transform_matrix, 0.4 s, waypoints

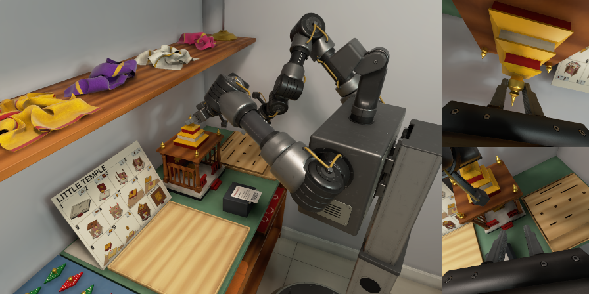R 487 -95 309, 64 -4 -77, -6 -100 0, 34. L 720 -2 322, 81 15 -57, -18 98 0, 30. Base. Camera -89 866 884, 51 -69 -51, -80 -60 0
right matrix: 0.766 -0.059 0.640 0.487 -0.047 -0.998 -0.036 -0.095 0.641 -0.003 -0.768 0.309; gripper: 0.034
left matrix: -0.564 -0.180 0.806 0.720 -0.106 0.984 0.145 -0.002 -0.819 -0.003 -0.574 0.322; gripper: 0.030
base: 0.000 0.000 0.000

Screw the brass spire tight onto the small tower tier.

right matrix: 0.766 -0.059 0.640 0.487 -0.047 -0.998 -0.036 -0.095 0.641 -0.002 -0.768 0.309
left matrix: -0.573 0.088 0.815 0.719 0.051 0.996 -0.072 -0.001 -0.818 0.000 -0.576 0.320; gripper: 0.024
base: 0.000 0.000 0.001
